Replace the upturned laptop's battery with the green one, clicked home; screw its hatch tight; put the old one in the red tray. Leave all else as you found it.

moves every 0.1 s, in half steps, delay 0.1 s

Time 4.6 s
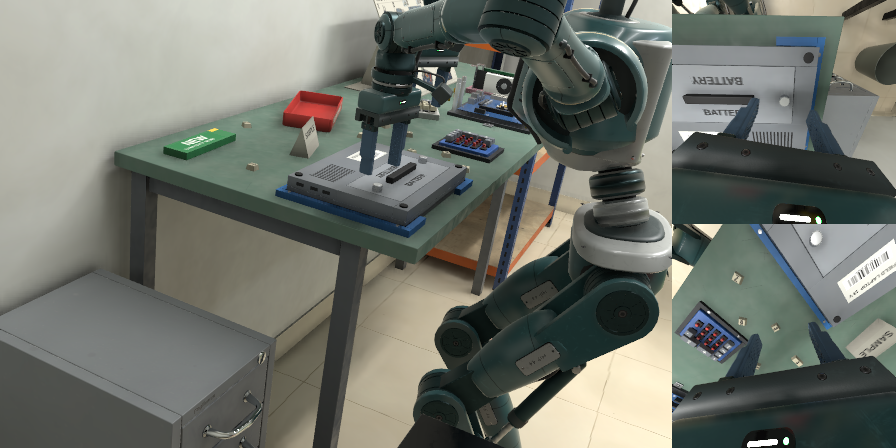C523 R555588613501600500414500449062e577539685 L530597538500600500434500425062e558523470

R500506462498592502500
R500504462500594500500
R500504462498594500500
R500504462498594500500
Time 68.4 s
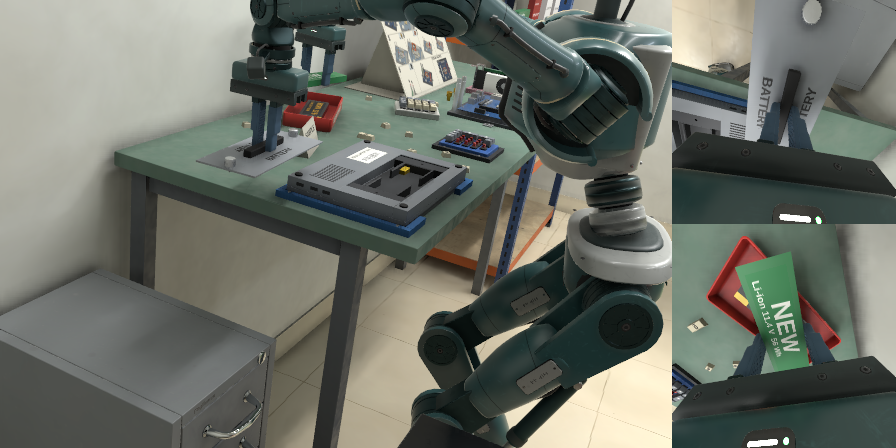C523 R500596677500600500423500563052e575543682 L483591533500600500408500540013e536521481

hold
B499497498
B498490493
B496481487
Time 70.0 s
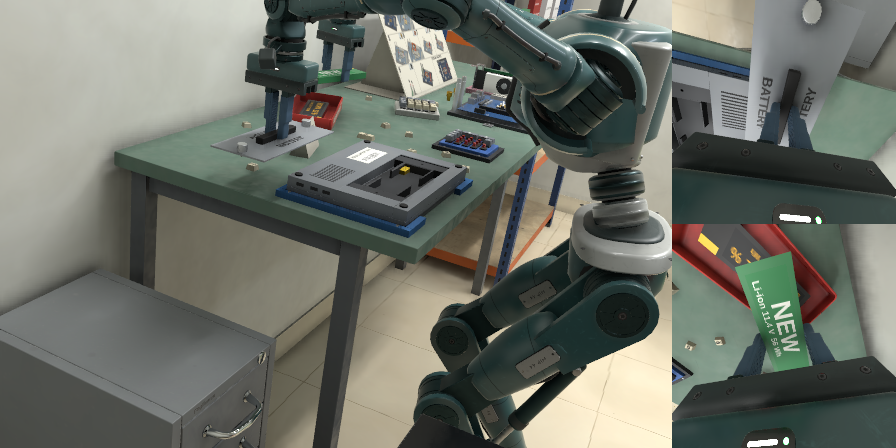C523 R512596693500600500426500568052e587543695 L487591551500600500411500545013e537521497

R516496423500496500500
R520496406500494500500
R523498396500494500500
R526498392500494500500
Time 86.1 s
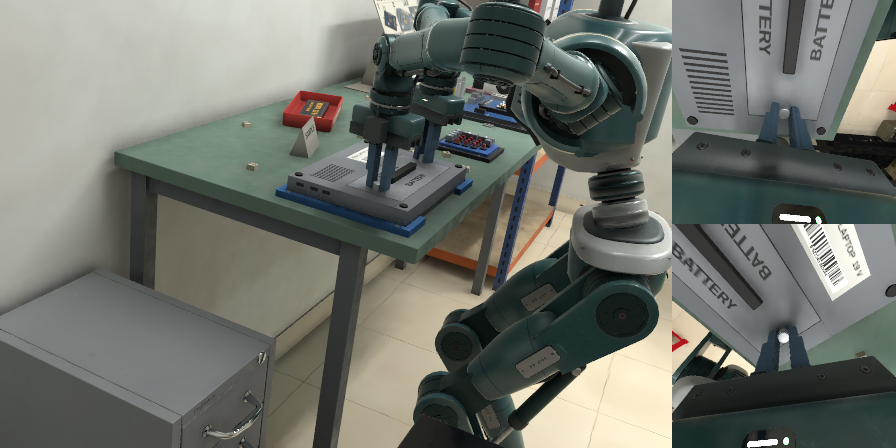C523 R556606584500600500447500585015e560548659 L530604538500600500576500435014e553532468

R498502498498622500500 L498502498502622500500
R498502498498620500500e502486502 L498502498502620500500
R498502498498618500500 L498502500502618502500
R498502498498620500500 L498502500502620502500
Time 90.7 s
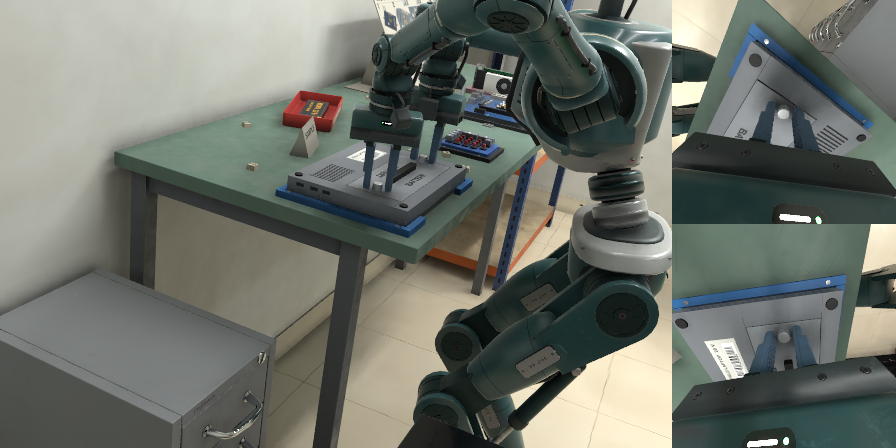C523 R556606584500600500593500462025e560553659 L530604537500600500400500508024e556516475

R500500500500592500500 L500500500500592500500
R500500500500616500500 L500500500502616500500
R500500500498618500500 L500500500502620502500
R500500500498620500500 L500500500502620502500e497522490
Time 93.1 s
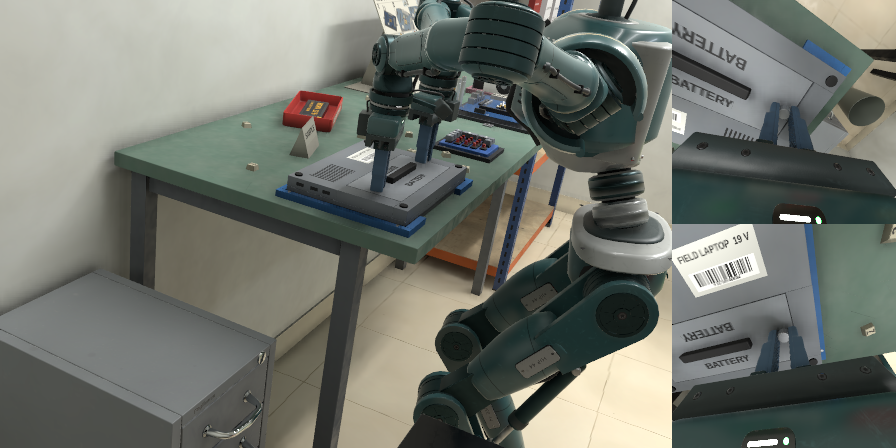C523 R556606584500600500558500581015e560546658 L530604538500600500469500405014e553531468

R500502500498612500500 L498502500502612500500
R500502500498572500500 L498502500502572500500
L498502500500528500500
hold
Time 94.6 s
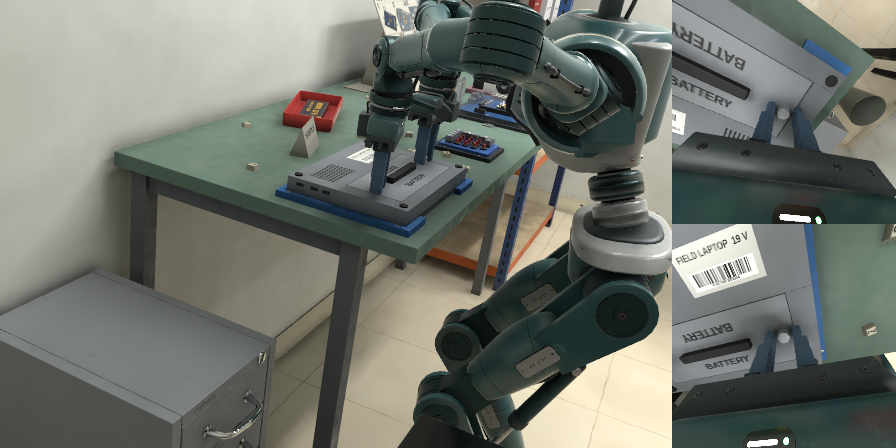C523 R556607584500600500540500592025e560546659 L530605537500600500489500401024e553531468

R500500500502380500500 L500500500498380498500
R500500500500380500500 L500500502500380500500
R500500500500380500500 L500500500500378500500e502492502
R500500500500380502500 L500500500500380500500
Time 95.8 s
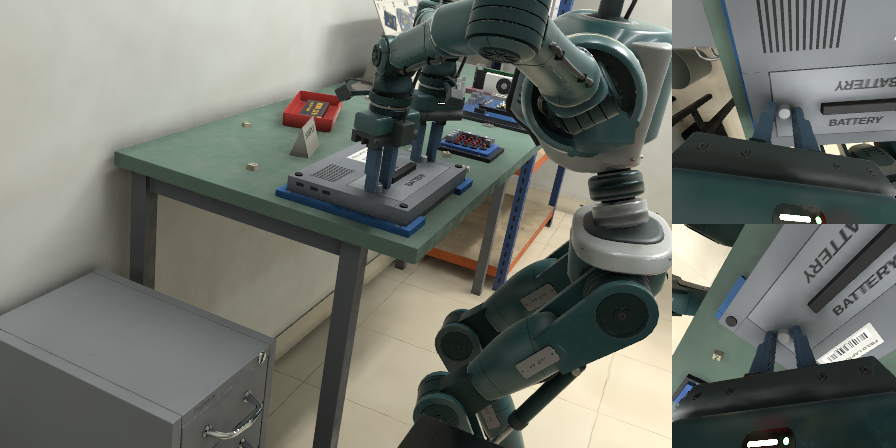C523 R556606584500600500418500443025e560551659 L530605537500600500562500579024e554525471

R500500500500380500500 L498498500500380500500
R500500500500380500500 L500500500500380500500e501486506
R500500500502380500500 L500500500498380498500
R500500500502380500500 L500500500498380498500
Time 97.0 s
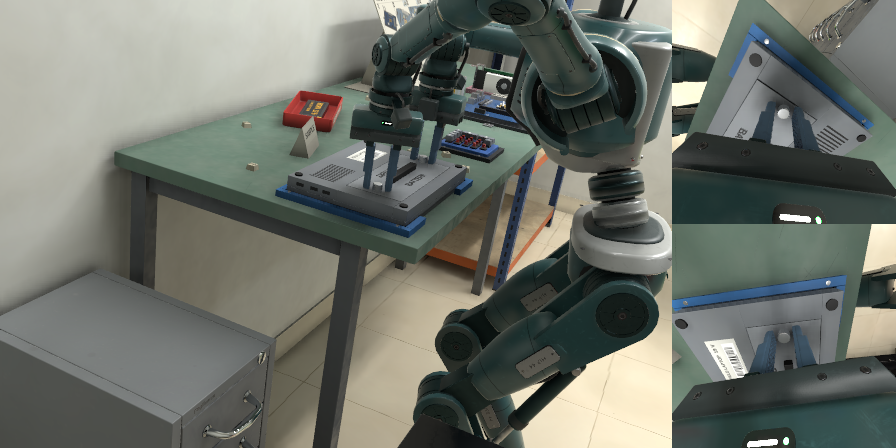C523 R556606584500600500593500463025e560553659 L530604537500600500400500507024e556514476

R500500500500548500485 L500500500500550502485
R500500500500596500500 L500500500500596502500e496524485
R500500500498620500500 L500500500502618500500
R500500500498620500500 L500502500502618500500
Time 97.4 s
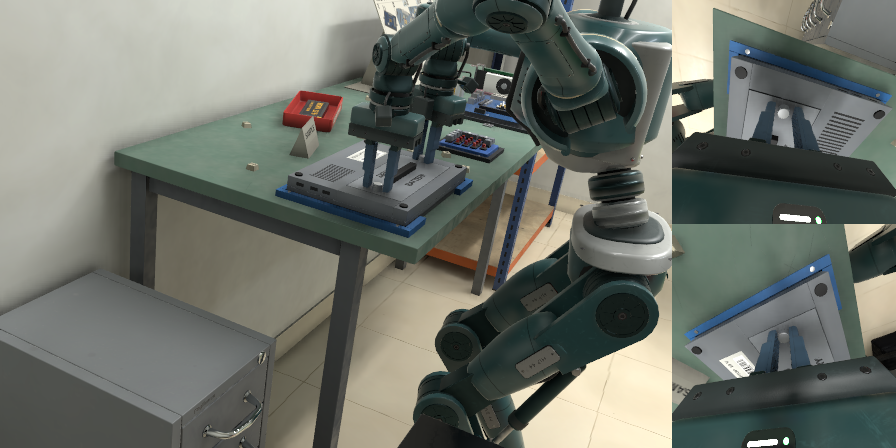C523 R556606584500600500569501427015e560553659 L530604538500600500413500549024e555516475

R500500500498620500500 L500500500500620500500
R500500500498620498500 L502500500500622502500
R500500500498618498490 L500500500502620500500e497522488
R500500500498620500500 L500502500502620500500
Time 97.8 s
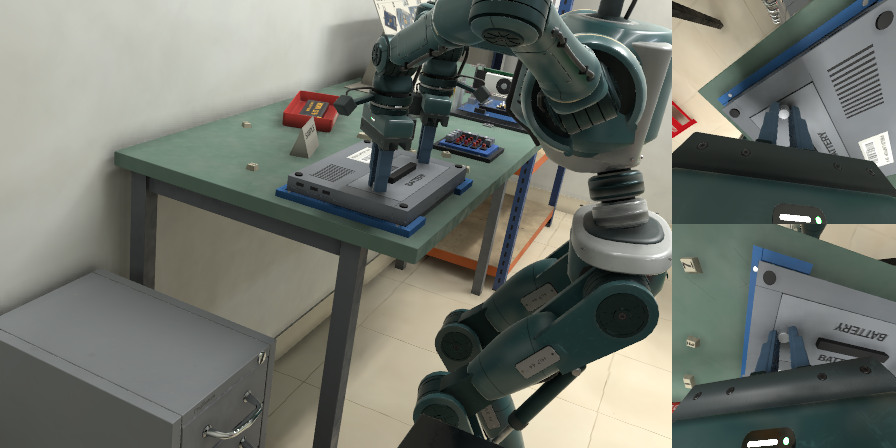C523 R556606584500600500490500401015e560552659 L530604538500600500480500598015e555520473

R500500500498622500500e502490502 L500502500502620500500
R500500500498620500500 L500502500502620500500
R500500500498620500500 L500502498502620500490
R500502500498620500500 L500502498502620502500
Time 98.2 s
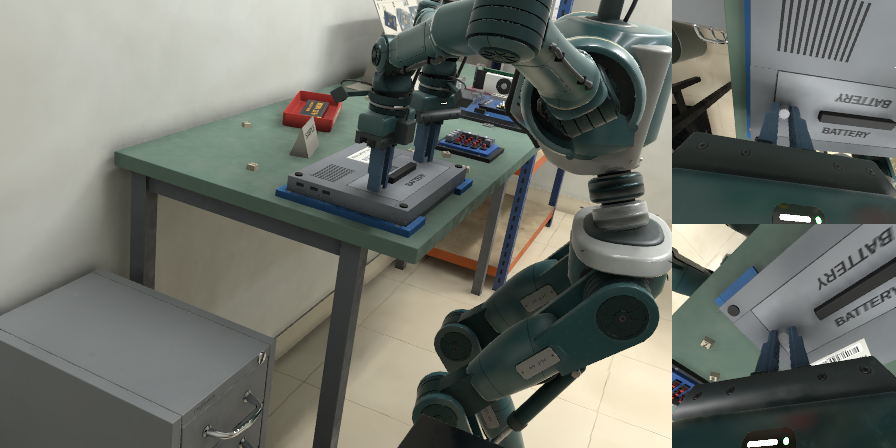C523 R556606584500600500418500443015e560551659 L530604538500600500561500579014e554525471

R500502500500620500500 L500502498502620502500
R500502500500620500500 L500502498500620500500
R500502500500620500500 L500502498500620500500
R500502500498620500500 L500502498500620500500e495514493
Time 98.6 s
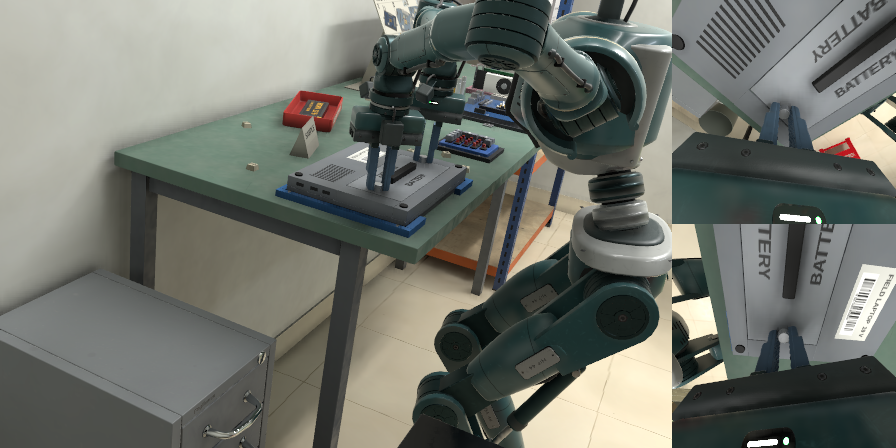C523 R556606584500600500403500526015e560550659 L530604538500600500600500504014e554527470

R500502498498620500500 L500502498500618500500
R500502498498620500500 L500502498500620500500
R500502500498620500500 L498502498500622500500
R500502500498622500500 L498502498500622500500e496514496
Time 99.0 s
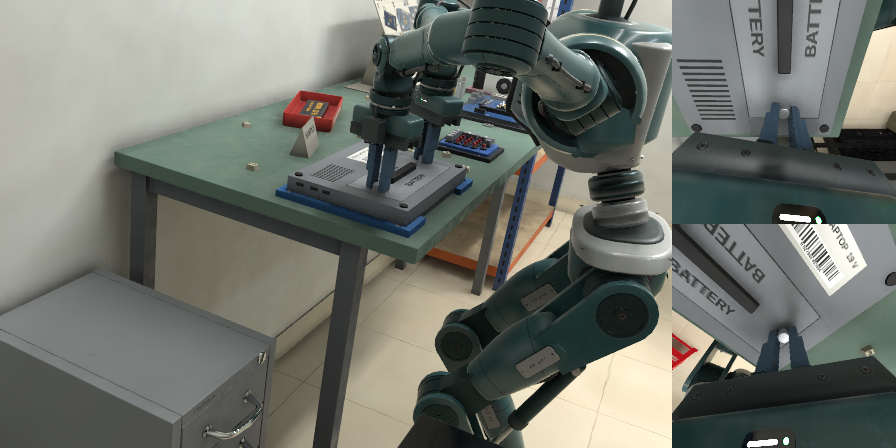C523 R556606584500600500456500590015e560548659 L530604538500600500569500428014e554529469

R500502500498622500500 L498502500502620500500
R500502498498622498500 L498502500502622500500
R500502500498620498500 L498502500502620502500
R500502498498620500500 L498502500502622502500e501512494
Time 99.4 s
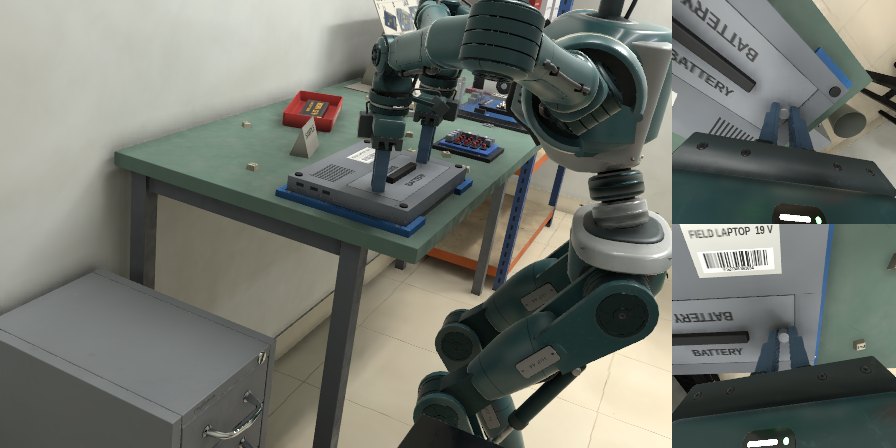C523 R556607584500600500540500592015e560547659 L530604538500600500489500401014e553530469

R500502500498620500500 L498502500502620500500
R500502500498612500500 L498502500502612500500
R500502500498572500500 L498502500502572500500
R500502500500528500500
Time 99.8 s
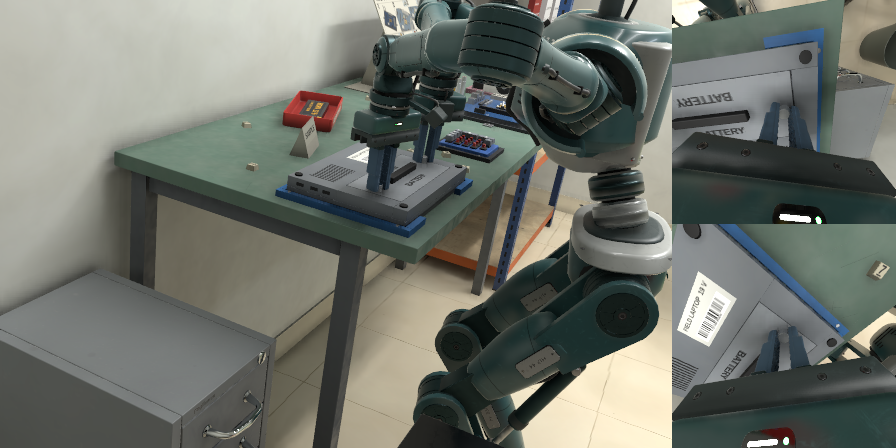C523 R556607584500600500594500535015e561545659 L530605537500600500421500439014e553532468

hold
R500502500500500500500 L500502500500500500500
hold
R500502500500492500510 L500502500500492500510
R500502500500452500500 L498502500500452498500
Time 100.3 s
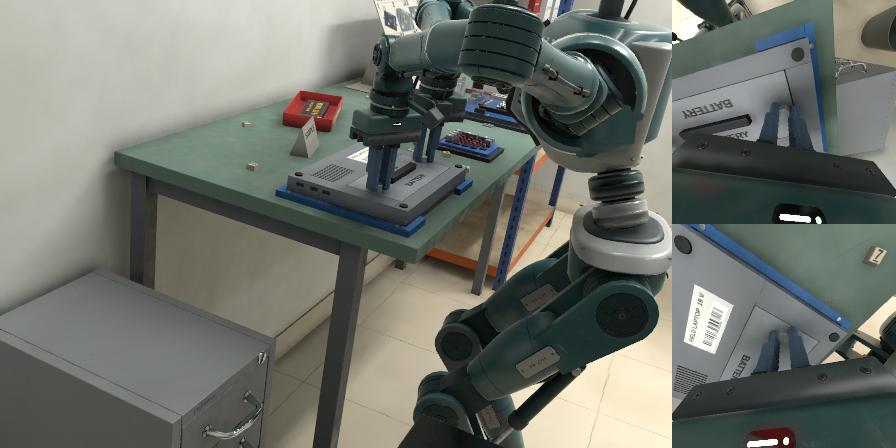C523 R556607584500600500596500529015e561545659 L530605537500600500418499443014e553532468

R500500500500408500500 L498502500500408498500e500500500
R500500500502384500500 L500500502500384500500
R498500498502378500500 L502500500500378500500
R498500498502380500500 L500500500500380500500e502494502
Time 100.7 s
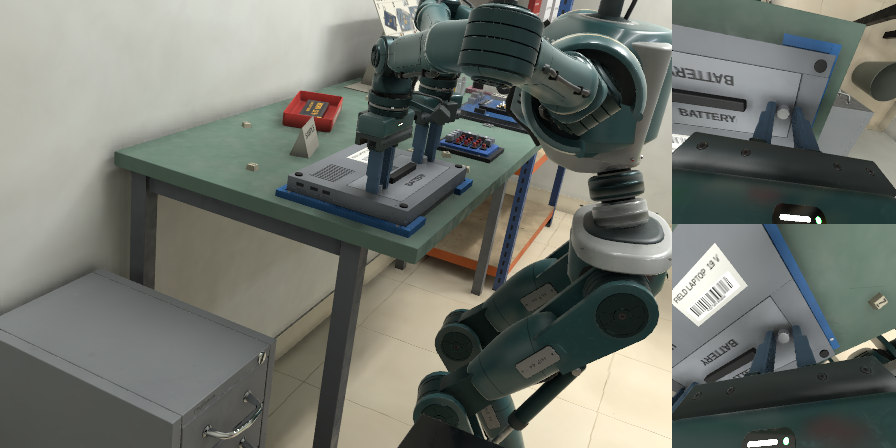C523 R556607584500600500567500574025e560546659 L530605537500600500458500409024e553532468

R500500500500378500500 L500500500498378500500
R500500500500378500500 L500500500498378498500
R500500502500380500500 L500498500500380500500e502494500
R500498500500380502500 L500500500500382500500
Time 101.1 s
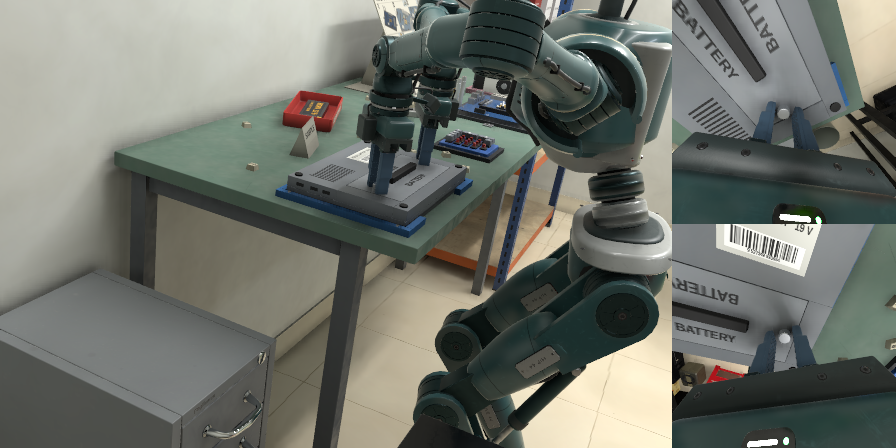C523 R556607584500600500487500599025e560548659 L530605537500600500543500409024e553529469

R500500500502380502500 L500500500500382500500
R500500500502380500500 L500500500498380498500e502490502
R500500500502380500500 L500500500498378500500
R500500500500380500500 L500500500498378500500
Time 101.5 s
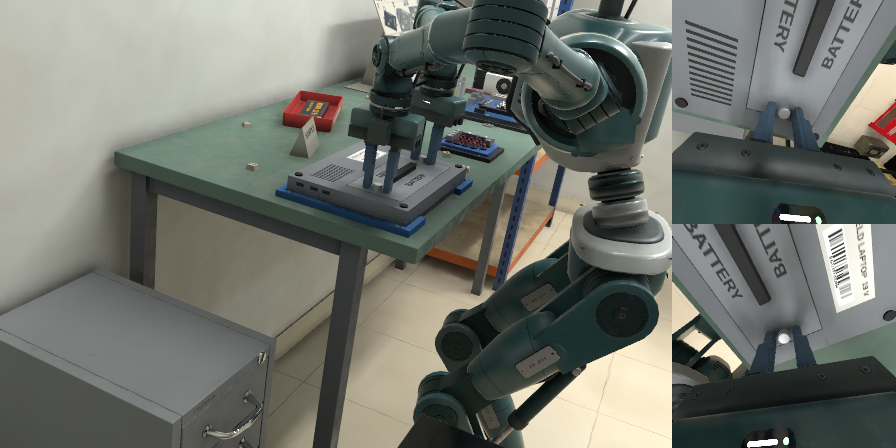C523 R556607584500600500416500555025e560549659 L530605537500600500596500472024e554528469

R500500500500378500500 L500498502500378500500e502492502
R500500500502378500500 L500500500500378500500
R500500500502380500500 L500500500500380500500
R500500500500380500500 L500500500498380500500
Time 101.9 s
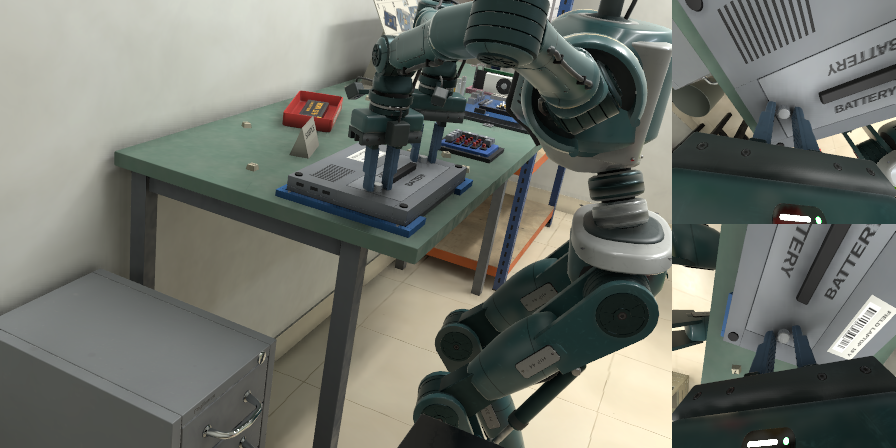C523 R556607584500600500404500472025e560550659 L530605537500600500583500555024e554526470

R500500500500380500500 L500500500498380498500e499490508
R500500500502380500500 L500500500500382500500
R500500500502380500500 L500500500500380500500
R500500500500380500500 L500500500498380500500
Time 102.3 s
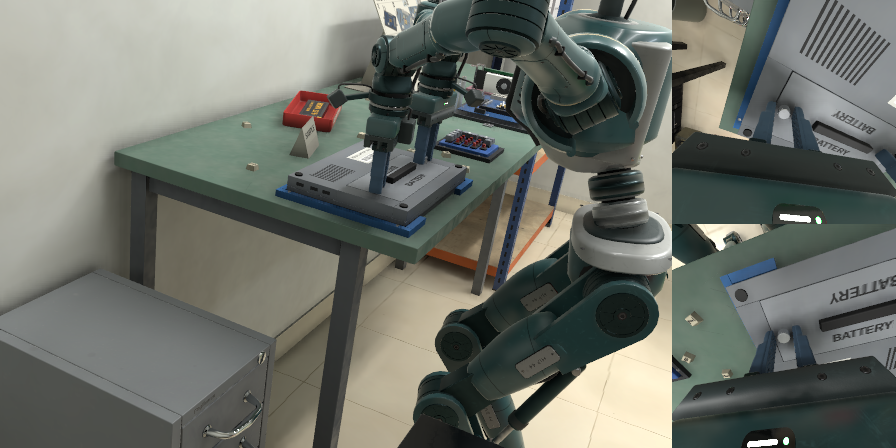C523 R556607584500600500458500409025e560551659 L530605537500600500513500599024e554523471

R500500500500380500500 L500500500498378498500e501484508
R500500500502380500500 L500500500500380498500
R500500500502378500500 L500498498500378500500
R500500500500380500500 L500498500498380500500
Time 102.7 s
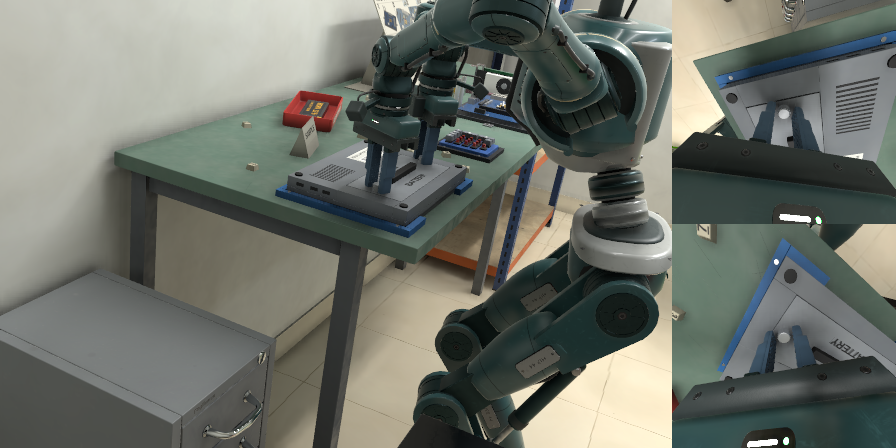C523 R556607584500600500542500409025e560552659 L530605537500600500432500574024e555519473

R500500500500388500500 L500500500498388498500e502480514
R500500500500430502500 L500500500500430500500
R500498500500472502500 L500500500500472500500
hold
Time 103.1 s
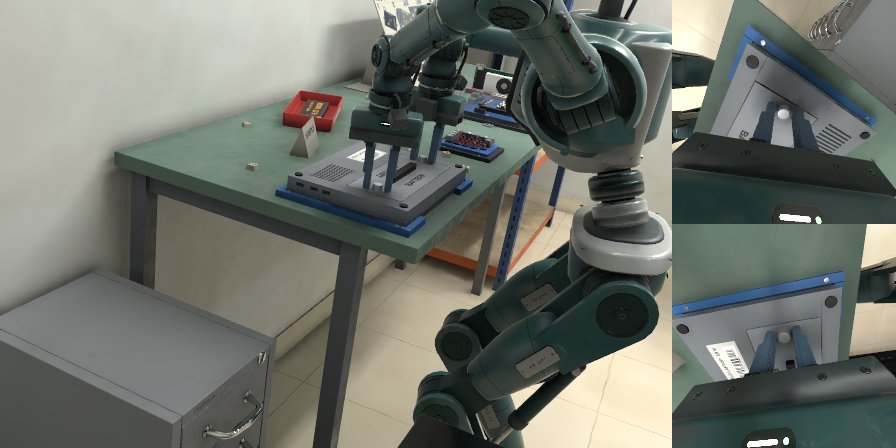C523 R556607584500600500592500460025e560553659 L530605537500600500400500510024e556515476

hold
R500502500500548498485 L500500500500548500485
R500502500500596498500 L500500500500596500500
R500500500500620500500 L500502500500620500500e494526483
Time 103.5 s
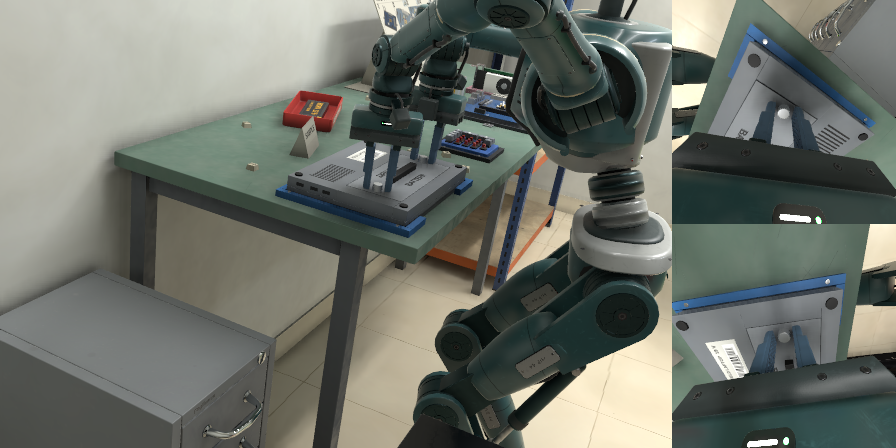C523 R556606584500600500588500453021e560553659 L530604538500600500402500518024e556515476

R500500500500620500500 L500502500502622500500
R500500500498620500500 L500502500502620500500
R500500500498620500500 L500502500502620502500
R500500500498622500490 L500502500502620502500
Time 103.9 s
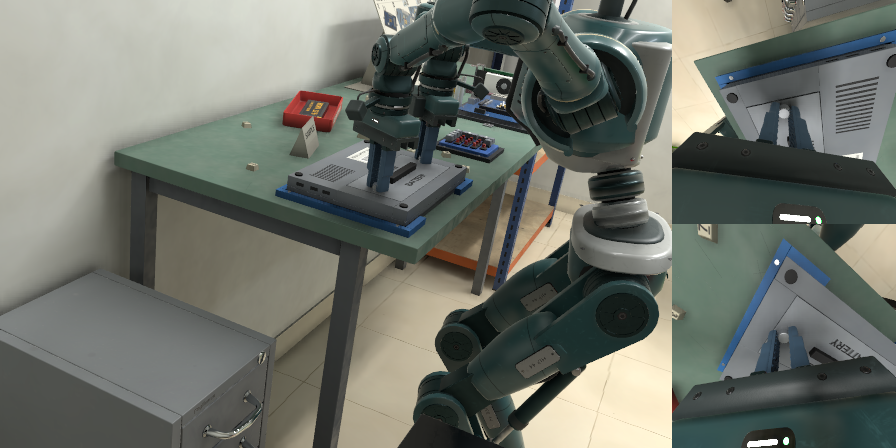C523 R556607584500600500522500402015e560552659 L530604538500600500450500587014e555520473

R500500500498622500500 L500502500502622500500e497522488
R500500500498622500500 L500502500502622500500
R500500500498618500500e500492498 L500502500502618500500
R500500500498620500500 L500502500502620500500
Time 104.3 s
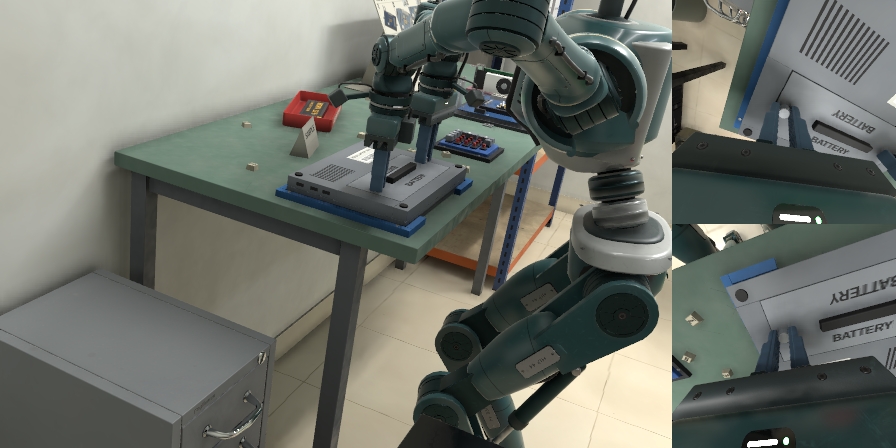C523 R556607584500600500440500420015e560552659 L530604538500600500533500594014e554524471

R500500500498620500500 L500502500502622500500e499518492
R500500500498620500500 L500502500502620500500
R500502500498620500500 L500502500502618500500
R500502500498620500500e502490504 L500502500502620500500
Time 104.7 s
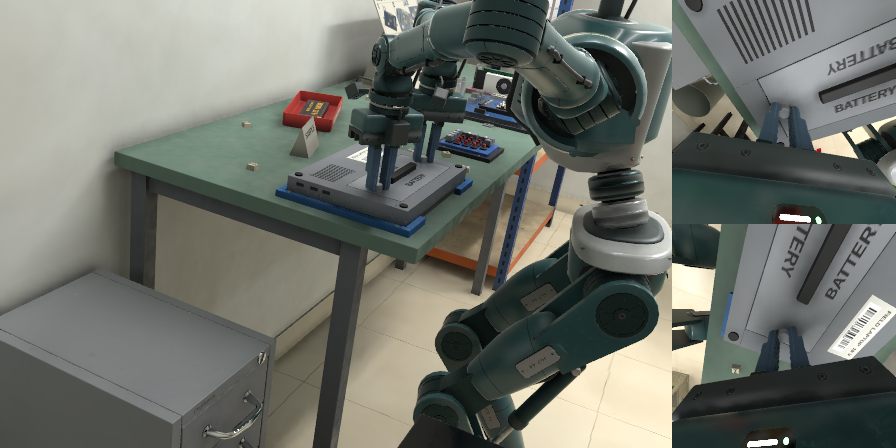C523 R556607584500600501400500493015e560551659 L530604538500600500593500536014e554526470

R500502500498620500500 L500502500502620500500
R500502500498620500500 L500502500502620500500e499516494
R500502500498622500500 L500504500502622502500
R500502500500620500500 L500504500502620500500
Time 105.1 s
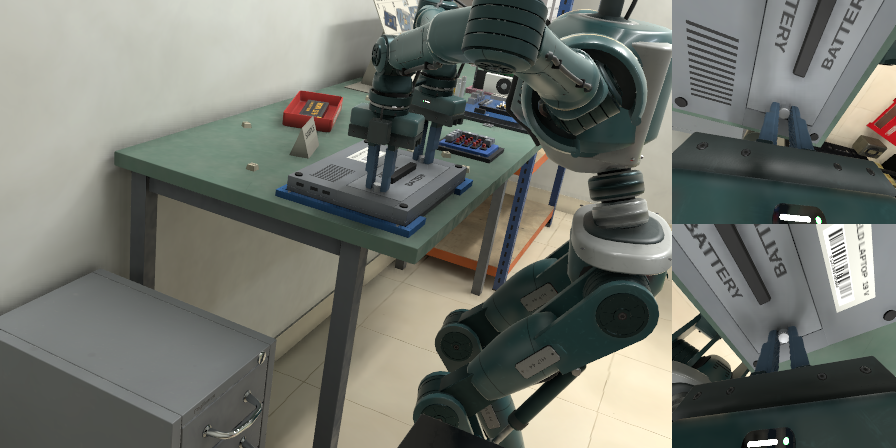C523 R556607584500600500430500571015e560549659 L530604538500600500588500453014e553528469

R500502500500618500500 L500504500502618500500
R500502500498622500500 L500504500500622500500e496512496
R500502500498622500500 L500504500502622500500
R500502498498620500500 L500504500502620500500
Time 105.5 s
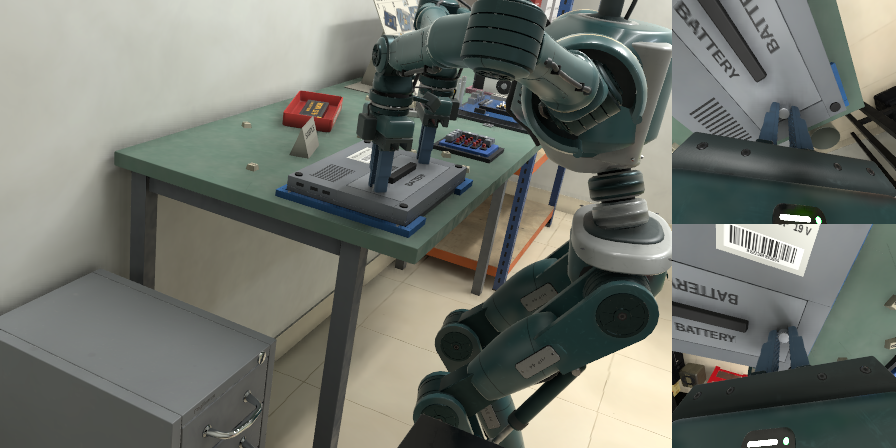C523 R556607584500600500509500600015e560548659 L530605538500600500522500402014e553530469

R500502498498620500500 L500504500502622500500
R500502498498620500500 L500504500500620500500e496510500
R500502498498612500500 L500504500502612502500
R500502498498574500500 L500504500502574500500
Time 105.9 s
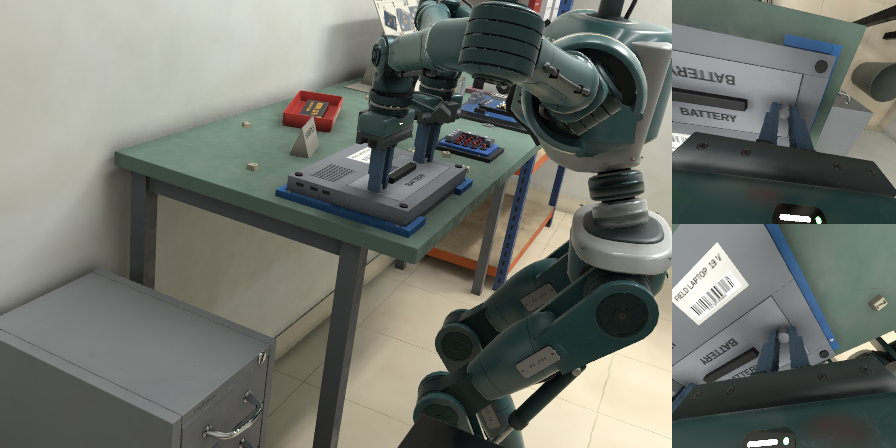C523 R556607584500600501581500559015e560546658 L530605538500600500441500420014e553532468

R500502498498530500500 L500504500500530500500
hold
hold
R500500500500500500500 L500500500500500500500
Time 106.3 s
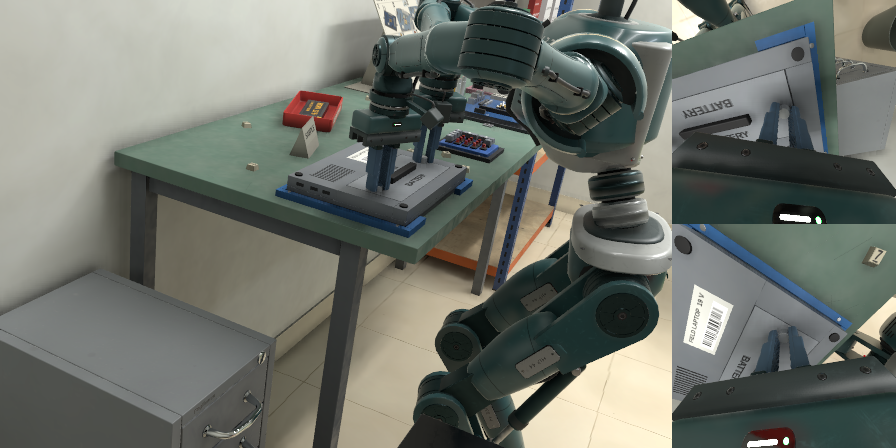C523 R556607584500600501596500529015e560546658 L530605538500600500417500444014e553533468

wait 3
R500500500498450500510 L500502500500450500510
R500502498498402500500 L500502500500404500500
R500502500500382500500 L500502500500382500500e500498504
R500500500502382500500 L500500500500382498500
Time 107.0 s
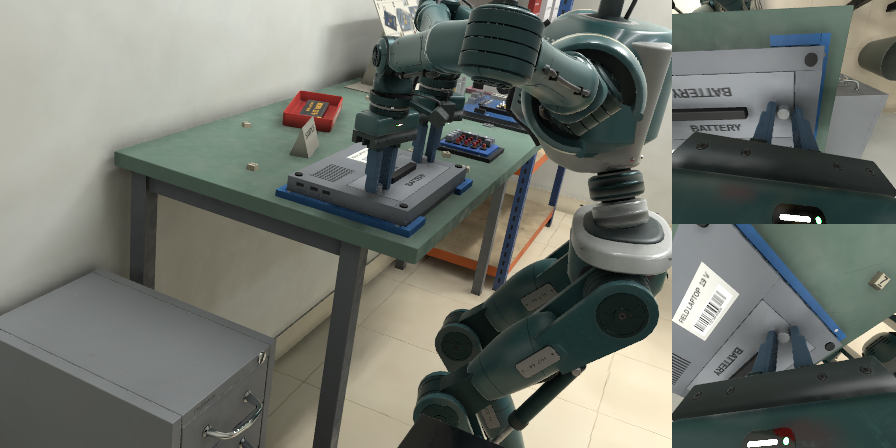C523 R556607584500600500581500559024e560547659 L530605537500600500440500420024e553532468

R498500500502380500500 L500500500500378498500
R500500500500380500500 L500500500498380500500
R500500500500380500500 L500500500498380500500e500494504
R500500500500378502500 L500500500500378500500
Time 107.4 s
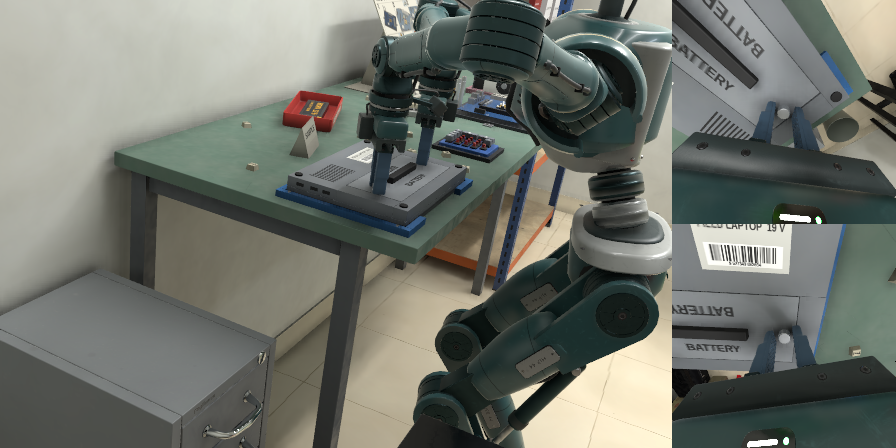C523 R556607584500600500509500600025e560548659 L530605537500600500521500402024e553530469

R500500500502380502500 L500500500500380498500
R500500500502380500500 L500500500500380498500
R500500500502380500500 L500500500498382500500e500492502
R500500500500380500500 L500500500498380500500
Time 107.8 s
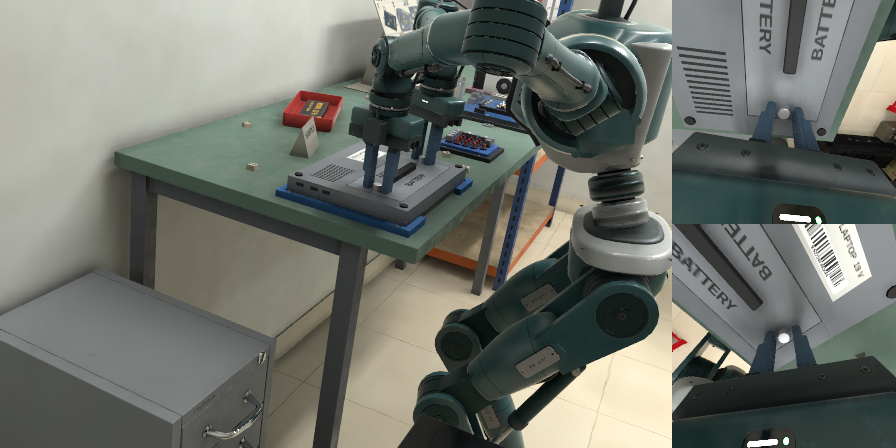C523 R556607584500600500430500571025e560550659 L530605538500600500588500453024e554528469

R500500500500380500500 L500500500498380500500
R500500500502380500500 L500500500500380500500
R500500500502380500500 L500500500500380500500e502494504
R500500500500382500500 L500500500500380500500
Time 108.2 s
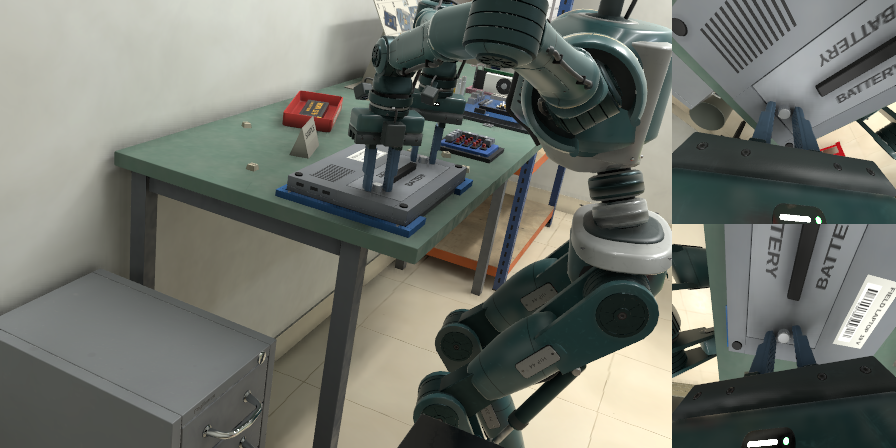C523 R556607584500600500400500493025e560551659 L530605537500600500593500537024e554526470

R500500500500380500500 L500500500498380498500
R500500500502380500500 L500498500498380498500
R500500500502380500500 L500500500498380500500e501488506
R500500500500378500500 L500500500500378500500
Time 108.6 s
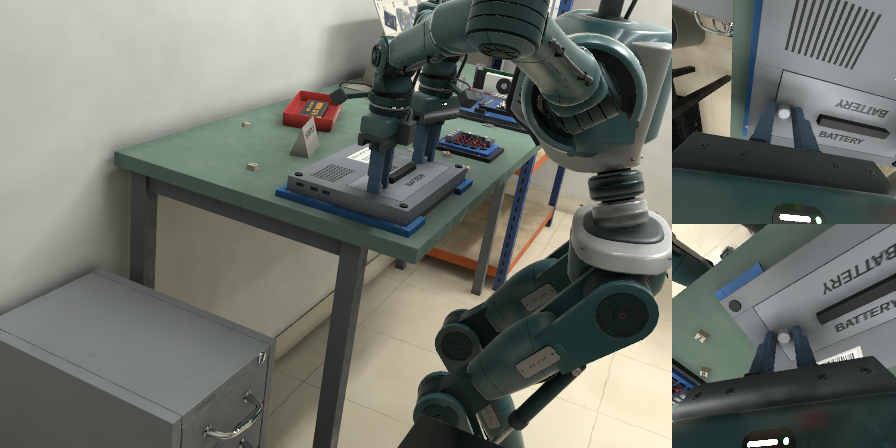C523 R556607584500600500440500420025e560552659 L530605537500600500534500594024e554523471

R500500500500380500500 L500500500500380500500
R500500500502378500500 L500498500498380500500
R500500500502380500500 L500500500498380498500e501482510
R500500500502378500500 L500500500498378498500
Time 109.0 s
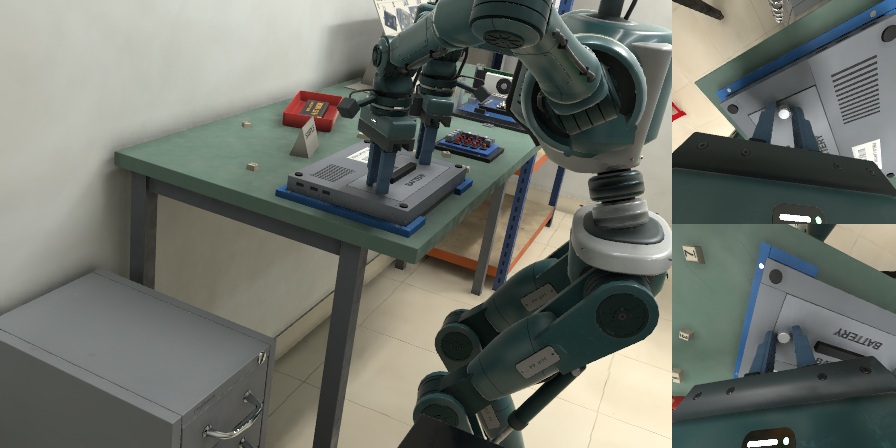C523 R556607584500600500521500402025e560553659 L530605537500600500451500587024e555520473

R500500500500380500500 L500500500500380500500
R500500500500388500500 L500500500498388500500e503482510
R500500500500428500500 L500500500500426500500
R500498500500472502500
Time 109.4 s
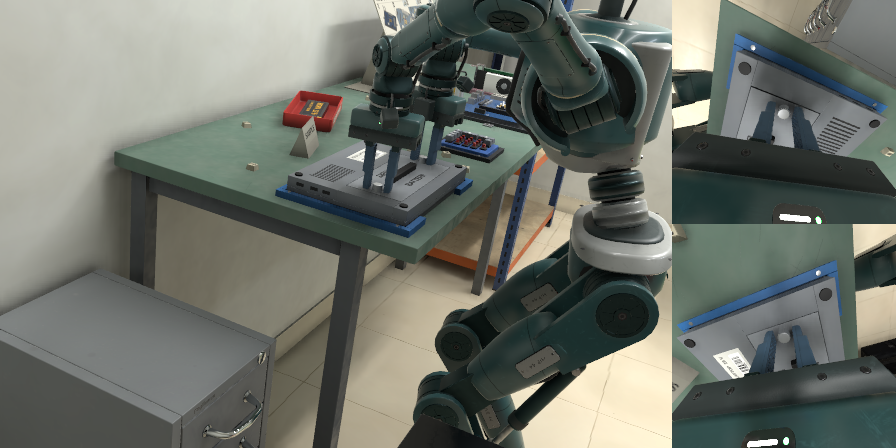C523 R556607584500600500587500451025e560553659 L530605538500600500402500520024e555516475

L500500500500496500500
R500500500
R498500500500508500476 L500500500500508500475
R498500500500544498500 L500500500500546500500
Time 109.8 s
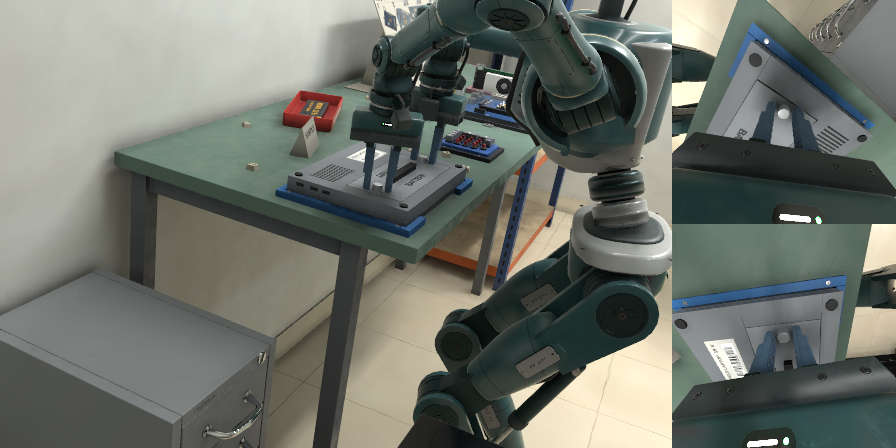C523 R556607584500600500593500463025e560553659 L530605538500600500400500508024e555516475

R500500500500586498500 L500500500500586500500
R500500500500606500500 L500500500500606500500
R500500500500610500500 L500500500500610500500
R500500500498612500500 L500500500502612500500e498524486
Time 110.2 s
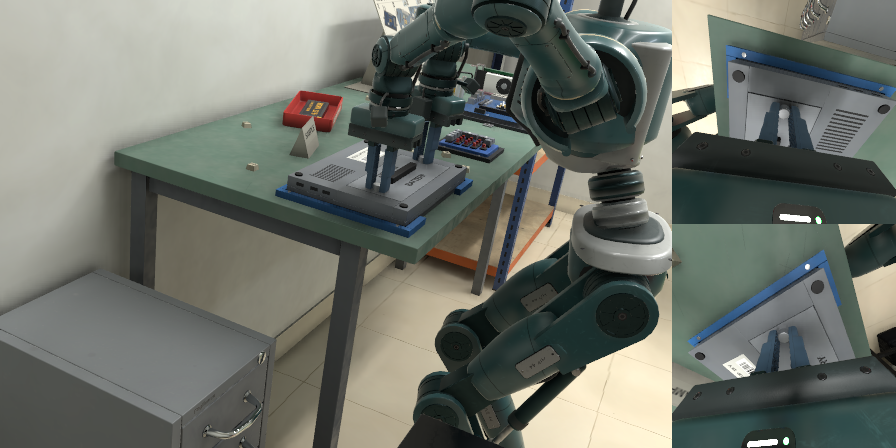C523 R556607584500600500556500417015e560553659 L530605538500600500422500563014e555519474

R500500500498612500500 L500500500502610500500
R500500500498612500500 L500500500502612500500
R500502500498612500500 L500500500502612502500
R500502500498612500500 L500500500502612502500
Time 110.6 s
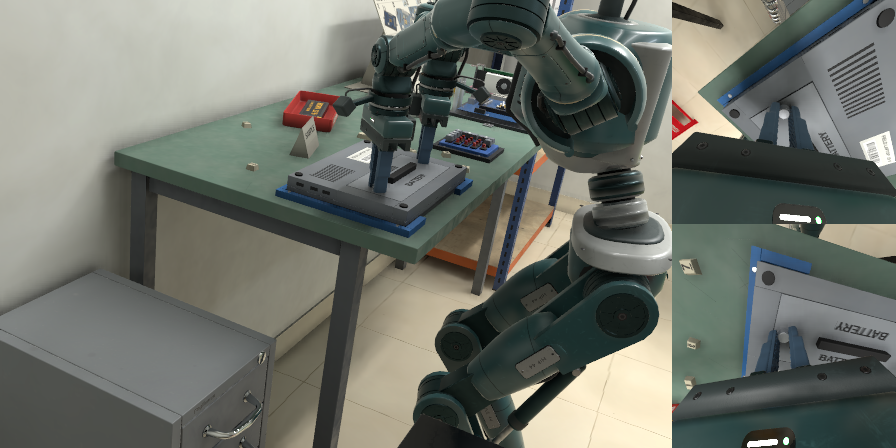C523 R556607584500600500489500401015e560553659 L530605538500600500481500598014e554521472

R500502500498610500500 L500502500502610500500e497520490
R500502500498612500500 L500502500502612500500
R500502498498612500500 L500502498502612500500
R500502498498612500500e500494500 L500502498502612500500
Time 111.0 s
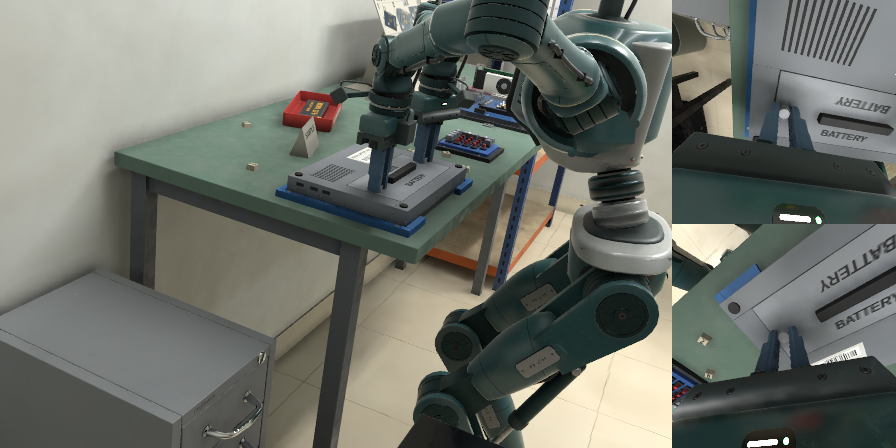C523 R556607584500600501421500439015e560552659 L530605538500600500557500582014e554525471

R500502498498610500500 L500502498502610500500e501516490
R500502498498612500500e502490504 L500502500502612500500
R500502500498612500500 L500502500500612500500
R500502498498612500500 L500502498500612500500
